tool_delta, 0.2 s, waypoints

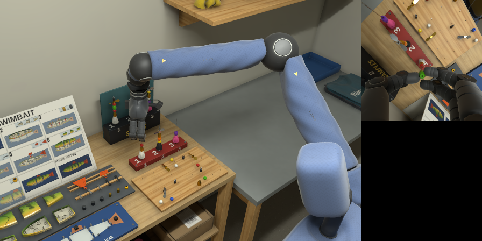R -111 914 1147, 0 100 0, -5 0 -100, 2, tips 0 -15 158, 15 13 160, -15 7 158. Base. Camera 1937, 3 59 81, 100 -5 0

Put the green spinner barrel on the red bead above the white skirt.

R500500503500500500498t500503498i500494497m500500500 B500500500
